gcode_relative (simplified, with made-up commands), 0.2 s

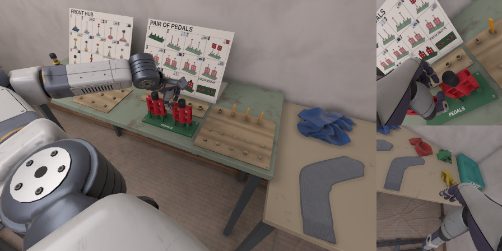R 425 -440 254, 0 0 -100, 100 0 0, 96, tips 15 -12 123, 21 106 124, 4 106 125, -13 107 122, -28 104 102. L 425 489 99, 5 1 -100, -91 -42 -5, 10, tips 17 -29 106, 18 -65 108, 7 -44 73, -10 -40 65, -21 -39 57. Base. Head 47 46. Camera 105 59 534, 47 51 -72, 74 -68 0

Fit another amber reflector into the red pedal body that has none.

T2 G91 G1 X0.0 Y0.0 Z0.0 A0.0 B0.0 C0.0 S10.4
T2 M100 (little) -0.4 0.1 1.3
